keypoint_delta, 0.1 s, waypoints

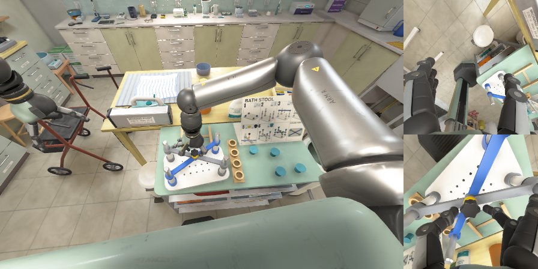R -34 588 333, 1 100 0, -91 1 42, 46, tips 0 -33 144, 23 102 130, 0 31 147, -23 97 134. L -496 398 312, 0 100 -1, 64 1 77, 126, tips 0 76 145, 23 -74 147, 0 -74 147, -23 -74 147. Base. Camera 762, 0 80 59, 100 0 0

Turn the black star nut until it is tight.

R501500500505500546489500454i500500500m500501500r500504496 L499499501 B500500500
